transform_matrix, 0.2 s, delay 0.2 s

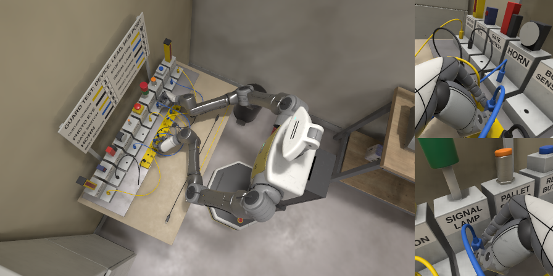R 779 -170 79, 46 54 -71, 77 -64 2, 1, tips 16 38 134, 17 62 135, 7 48 67, -11 47 60. L 686 54 79, 70 -13 -71, -21 -98 -2, 1, tips 17 -38 133, 17 -63 135, 7 -49 68, -12 -47 60. Base. Camera 341 439 1580, 4 -34 -94, -91 -40 10
right matrix: 0.445 0.769 0.460 0.779 0.552 -0.639 0.535 -0.170 0.705 0.016 -0.709 0.079; gripper: 0.001; thumb: 0.016 0.038 0.134; index: 0.017 0.062 0.135; middle: 0.007 0.048 0.067; ring: -0.011 0.047 0.060
left matrix: 0.687 -0.211 0.696 0.686 -0.165 -0.977 -0.134 0.054 0.708 -0.023 -0.706 0.079; gripper: 0.001; thumb: 0.017 -0.038 0.133; index: 0.017 -0.063 0.135; middle: 0.007 -0.049 0.068; ring: -0.012 -0.047 0.060
base: 0.000 0.000 0.000

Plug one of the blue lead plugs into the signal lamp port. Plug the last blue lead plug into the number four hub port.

right matrix: 0.444 0.769 0.460 0.779 0.552 -0.639 0.536 -0.170 0.706 0.016 -0.708 0.069; gripper: 0.000; thumb: 0.020 0.071 0.120; index: 0.024 0.029 0.118
left matrix: 0.686 -0.212 0.696 0.686 -0.164 -0.977 -0.135 0.054 0.708 -0.022 -0.705 0.069; gripper: 0.000; thumb: 0.020 -0.069 0.119; index: 0.023 -0.032 0.120
